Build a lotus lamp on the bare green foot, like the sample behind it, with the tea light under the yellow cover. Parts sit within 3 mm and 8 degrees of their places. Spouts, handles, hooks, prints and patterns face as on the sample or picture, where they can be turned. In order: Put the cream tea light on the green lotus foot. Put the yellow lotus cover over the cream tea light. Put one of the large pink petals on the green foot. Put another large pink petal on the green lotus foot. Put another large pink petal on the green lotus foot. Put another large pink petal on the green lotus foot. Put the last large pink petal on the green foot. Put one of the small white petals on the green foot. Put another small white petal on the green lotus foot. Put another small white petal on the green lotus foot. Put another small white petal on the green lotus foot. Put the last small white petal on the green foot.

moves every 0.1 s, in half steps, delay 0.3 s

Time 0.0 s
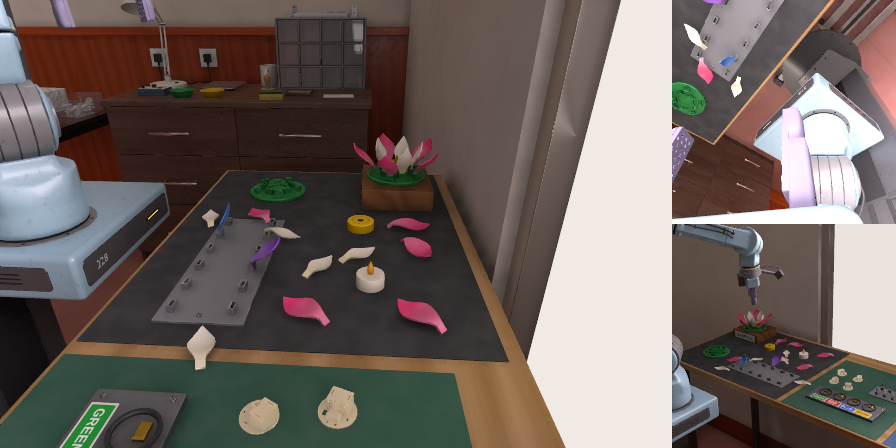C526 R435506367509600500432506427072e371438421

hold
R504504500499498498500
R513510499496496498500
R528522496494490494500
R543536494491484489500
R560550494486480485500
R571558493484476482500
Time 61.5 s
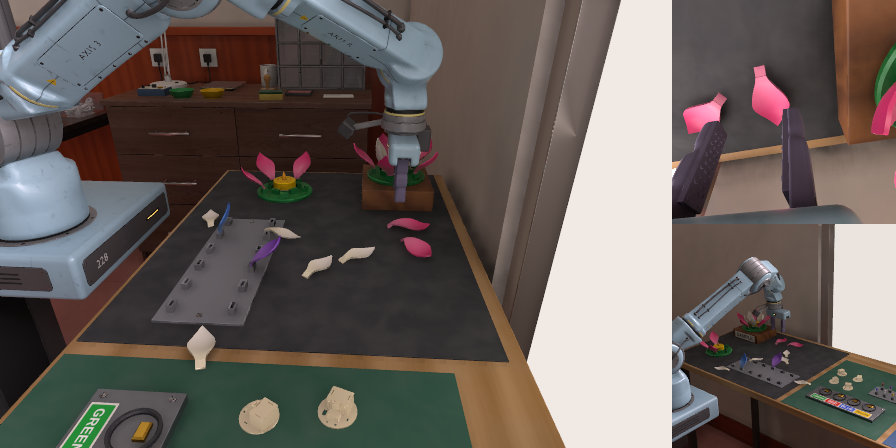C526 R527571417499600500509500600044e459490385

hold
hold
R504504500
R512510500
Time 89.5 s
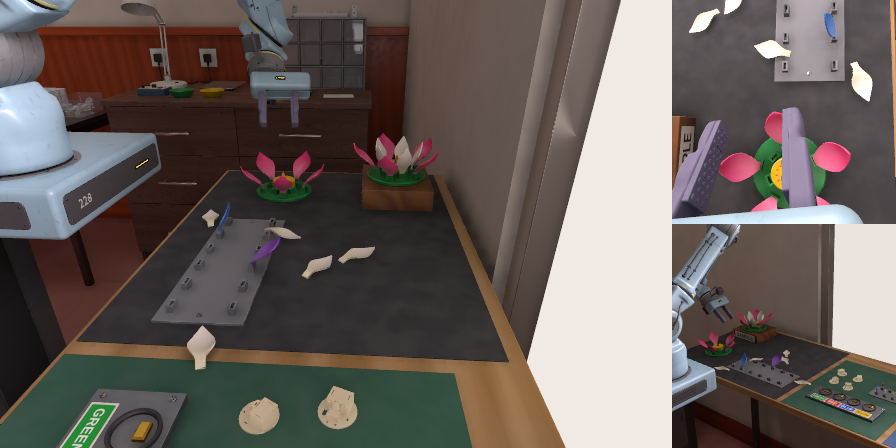C526 R471545435505570429401496489042e456451416

hold
hold
hold
hold
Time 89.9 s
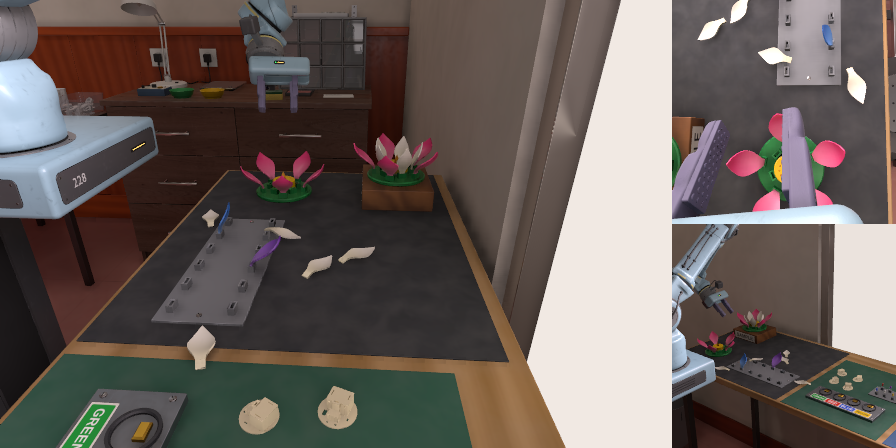C526 R471539435505570429401496489042e457445416

hold
R502500499500504500500
R502502496503508501500
R503506493506516501500
R506508491507524500500
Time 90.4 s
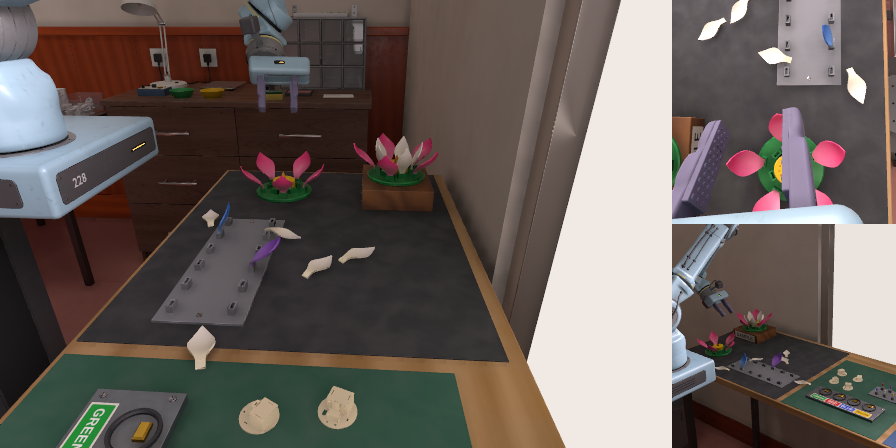C526 R471539435505570429401496489042e457445416

R508510490509530499500
R509510488511534498500
R510510486511536498500e510520456
R510512486511538498493
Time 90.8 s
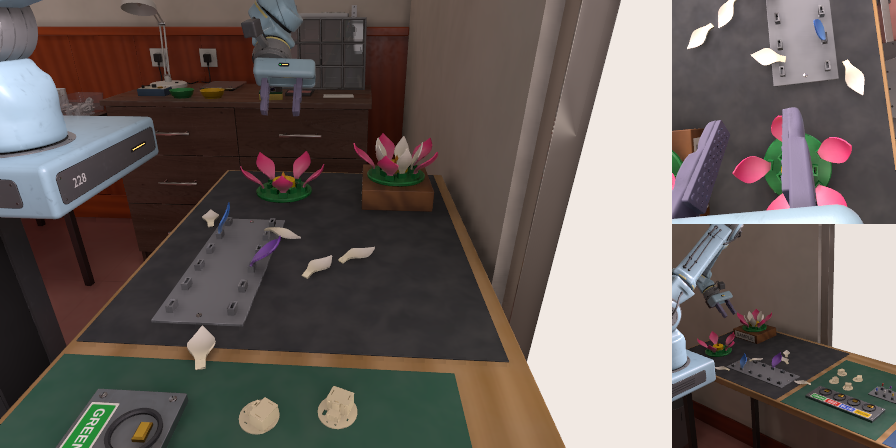C526 R472541434495573432400496503042e458446413

R511512488511538498500
R510510489510536496500
R510512489510536496500
R511512488510536494500
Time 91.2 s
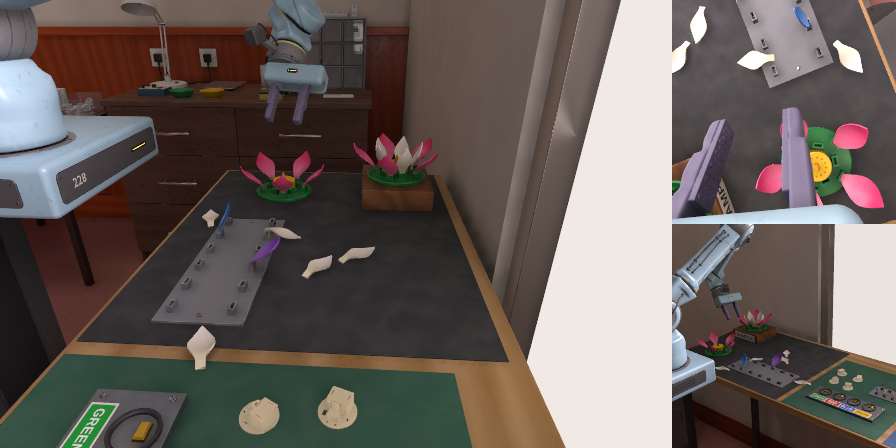C526 R474543431479578442405496530035e461450404

R514512489510536494500e501522452
R511510488508536495500e501522452
R511512488507538493500e499520456
R513512490508538490500e496516460
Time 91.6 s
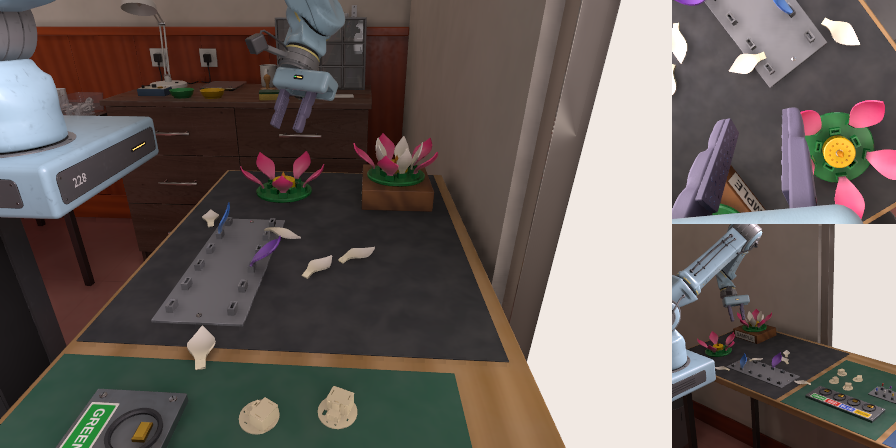C526 R477546428468583455416497554035e461454396

R514512489507536493500e495516458
R514510489506536491500e494516459
R514510489506536491500e492516460
R514510489506536491500e490514461
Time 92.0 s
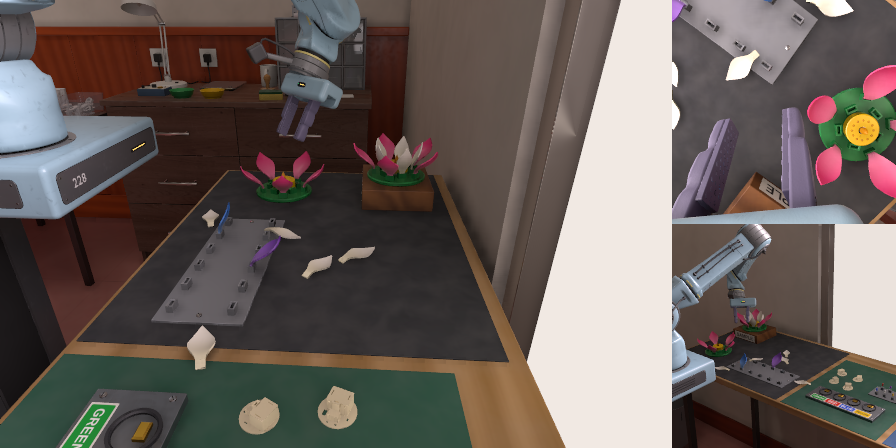C526 R479548426462587470434497575035e461458386

R514512489505536490500e491514463
R514512489503536489500e491516463
R516512488503536489500e491514466
R518510487503536489500
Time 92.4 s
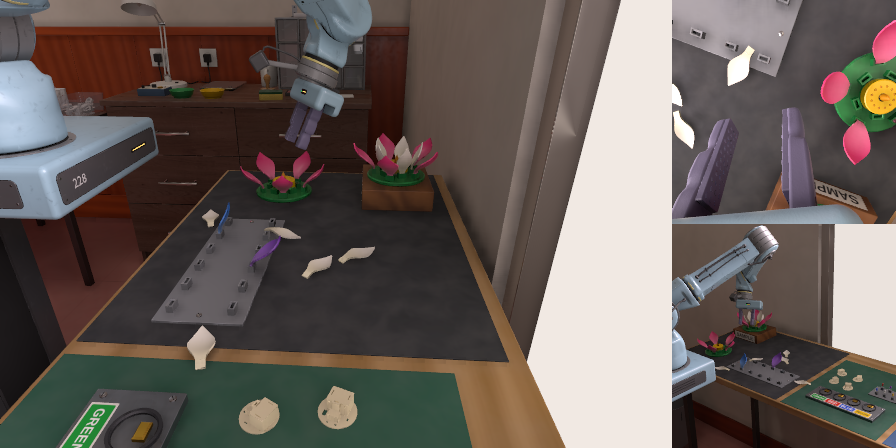C526 R483550424461591485457496590035e459461378

R516510488503536489500
R516512488503536489500
R516512488501538490500
R516510488499536491500
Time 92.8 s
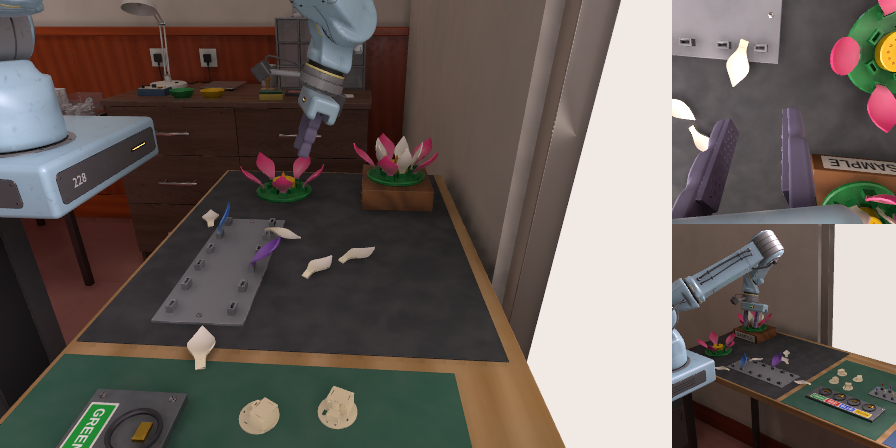C526 R486553421466594497482497598035e457464370

R516510488498536489500e488506477
R518510487497536488500e488508477
R517510485498536489500e488502481
R518510487498536489500e492500486
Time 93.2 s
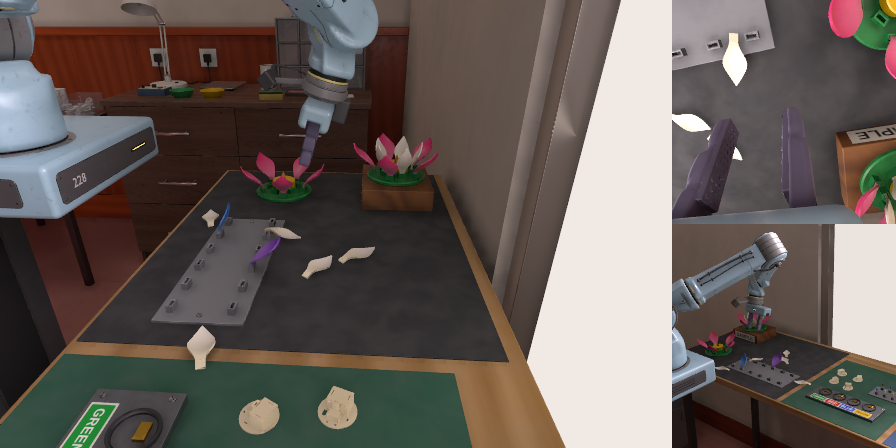C526 R490555418474596505510497599035e455465365

R518512487495536489500e493500488
R517512485494536490500
R517510485495536492500
R517508485495536492500
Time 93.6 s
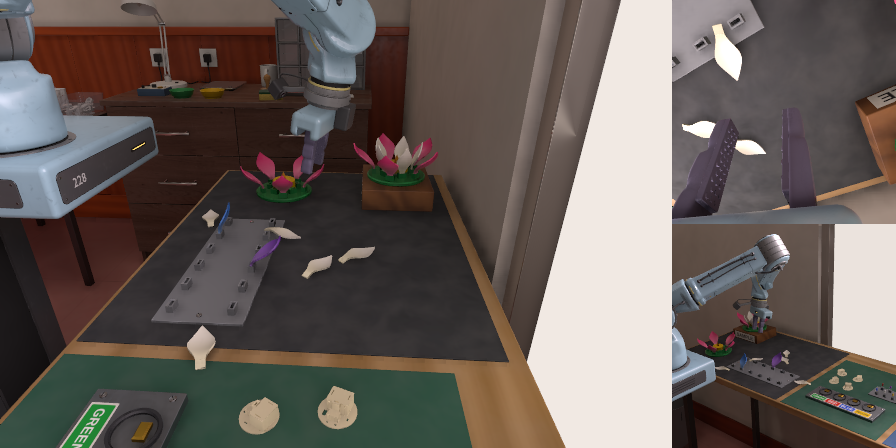C526 R493557416484598509536497593035e452466361

R517510485494536490500
R517510485492536491500
R517510485493536493500e502498503
R516510483491536494500e503500505
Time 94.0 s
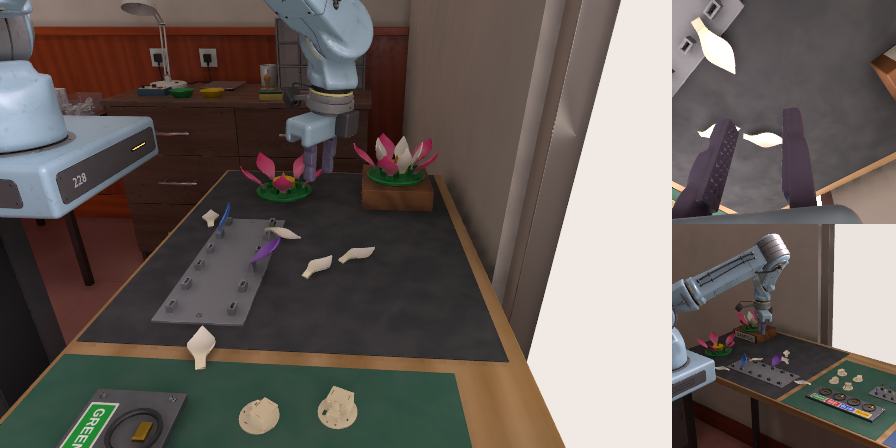C526 R497560412493599508560498580035e451465360

R514512482491536494500
R517510485491536494500
R516510483490536495500
R516508483490538495500
